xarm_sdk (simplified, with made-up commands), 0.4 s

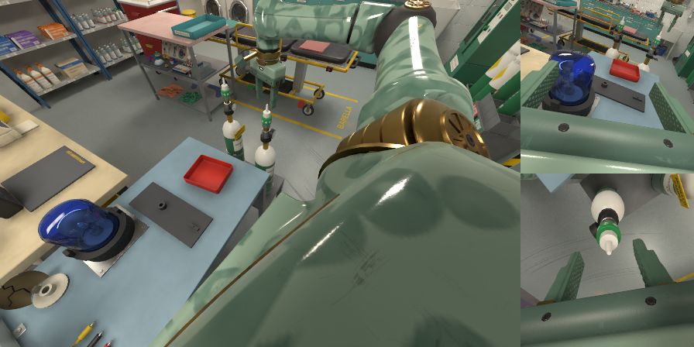R 418 -500 238, 0 0 -100, 98 -21 0, 60. L 425 266 238, 41 -91 -7, -91 -42 4, 110. Base. Camera 87 -57 579, 36 -45 -82, -78 -63 0
right.set_servo_cartesian([418.5, -499.6, 238.0, 179.8, -0.3, 78.1])
right.set_gripper_position(465)
left.set_servo_cartesian([425.4, 265.8, 238.5, 151.4, -85.4, -37.0])
left.set_gripper_position(850)
base.move(0.0, 0.0, 0.0)

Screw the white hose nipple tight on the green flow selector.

right.set_servo_cartesian([429.6, -426.7, 258.4, 180.1, -0.3, 78.0])
left.set_servo_cartesian([425.7, 266.3, 238.3, 151.4, -85.4, -36.9])
